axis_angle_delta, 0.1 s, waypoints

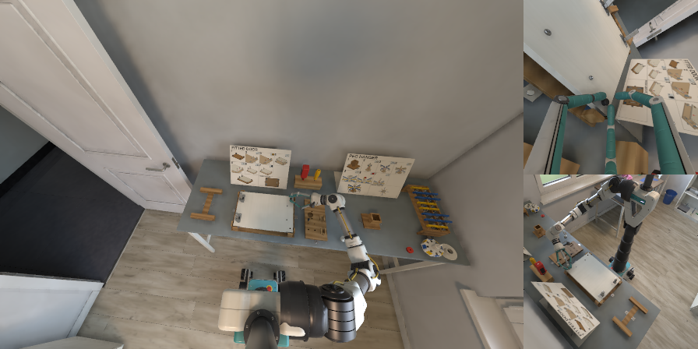R 597 -167 929, 27 83 -49, 90 -4 43, 20, tips 0 -17 199, 14 8 199, -14 9 200. Base. Camera 49 -6 1984, 57 4 -82, 6 -100 -1

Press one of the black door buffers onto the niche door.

position: 0.0 0.2 0.7; rotation: -0.95 0.14 0.29 7.0; gripper: 2.1; thumb: 0.0 0.1 0.0; index: 0.1 0.0 0.0; middle: 0.1 0.0 0.0
base: 0.0 0.0 0.0
